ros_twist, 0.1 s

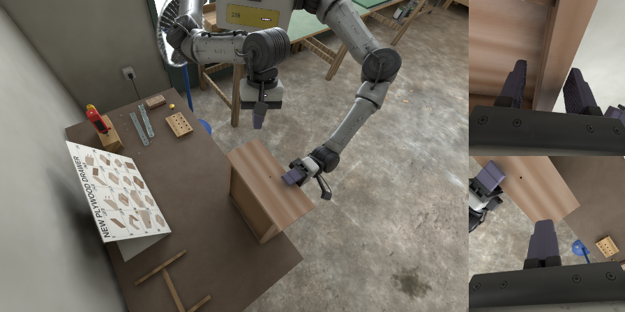R 638 92 1280, 25 6 -97, 25 -97 0, 0. L 701 218 1089, 69 -72 0, 0 0 100, 50. Base. Camera 1017 84 1700, -53 -6 -85, -19 98 5

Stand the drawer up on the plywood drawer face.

right_twist: {linear: {x: 0.000, y: 0.000, z: 0.000}, angular: {x: 0.00, y: 0.00, z: 0.00}}
right_gripper: {position: 0.000}
left_twist: {linear: {x: 0.046, y: -0.044, z: 0.003}, angular: {x: 0.00, y: 0.00, z: 0.00}}
left_gripper: {position: 0.050}
cmd_vel: {linear: {x: 0.000, y: 0.000}, angular: {z: 0.00}}
